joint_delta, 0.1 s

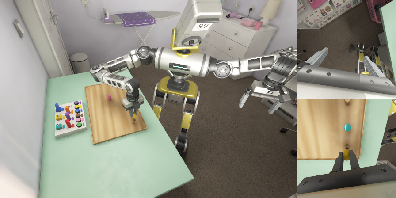R joints 58 57 -62 134 -103 101 20, 315 -200 89, 0 0 -100, -79 62 0, 19. L joints 20 110 6 120 120 -102 31, 282 372 297, 0 0 -100, 0 -100 0, 110. Torso joints 338. Base. Camera 901 56 781, -71 -21 -67, -30 95 3

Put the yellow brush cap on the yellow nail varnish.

R547538548490582532408481 L499501501500501500500500
